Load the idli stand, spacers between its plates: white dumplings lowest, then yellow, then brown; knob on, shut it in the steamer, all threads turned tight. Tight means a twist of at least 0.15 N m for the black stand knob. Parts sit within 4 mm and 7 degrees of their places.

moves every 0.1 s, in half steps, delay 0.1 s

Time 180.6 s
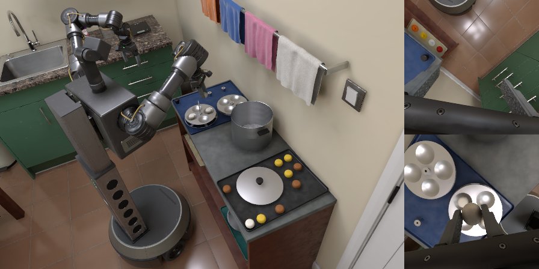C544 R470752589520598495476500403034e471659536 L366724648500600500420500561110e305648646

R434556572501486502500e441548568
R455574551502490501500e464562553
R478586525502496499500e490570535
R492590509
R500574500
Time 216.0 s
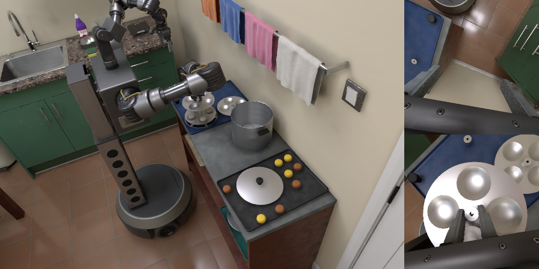C544 R462762591506591541599500484024e489676515 L415724685500600500446500584110e357649705

hold
R499500498
hold
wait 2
R500520500
R498540501
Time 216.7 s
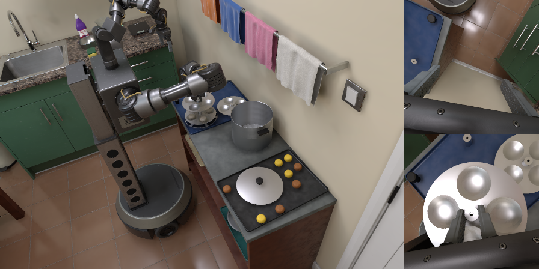C544 R462763591507591542599500484024e489677515 L415724685500600500446500584110e357649705

R500552500e507542510
R500554500e508544506
R500546500e506538505
R499534498
R499516498
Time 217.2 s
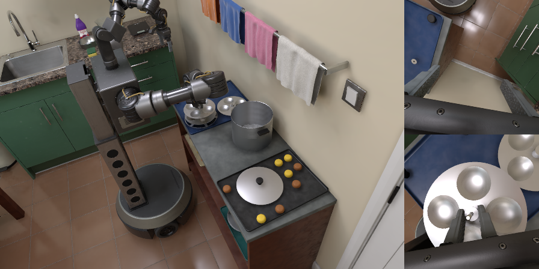C544 R462776591506591541599500484024e491687517 L415724685500600500446500584110e357649705

hold
hold
R500500500500500500522
hold
hold
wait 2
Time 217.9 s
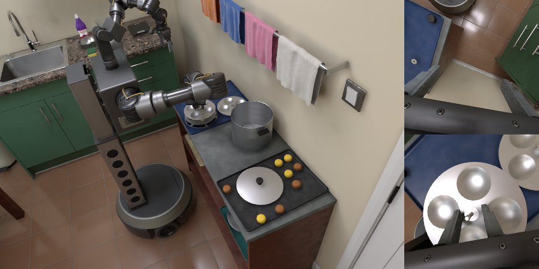C544 R462777591507591542599500484043e491689518 L415724685500600500446500584110e357649705

hold
R500494500
R500466500
R501436498
R510420486500504500500
